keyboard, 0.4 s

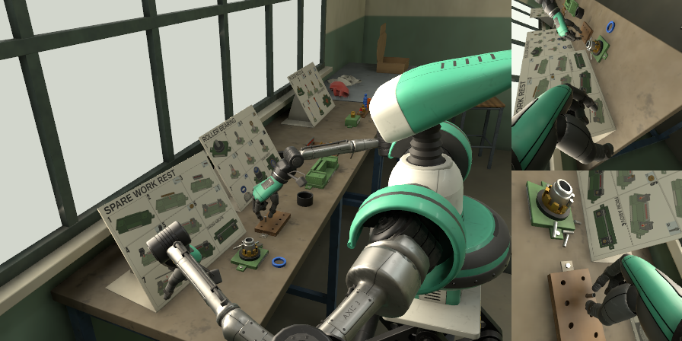R 8 744 1243, 0 99 14, -94 5 -35, 7, tips 15 31 124, 15 63 125, 7 44 74, -10 40 66, -22 39 60. L -196 635 773, -40 91 12, -41 -6 -91, 39, tips 15 -10 125, 15 -83 126, 6 -44 74, -10 -40 66, -22 -39 59. Base. Camera 782, -1 42 91, 100 3 0

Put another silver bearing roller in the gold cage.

R> f1 s1 x5 thumb 0 4 -1 index 0 -4 -1 middle 0 0 -1 ring 0 1 -2 little 1 0 -2 L> x1
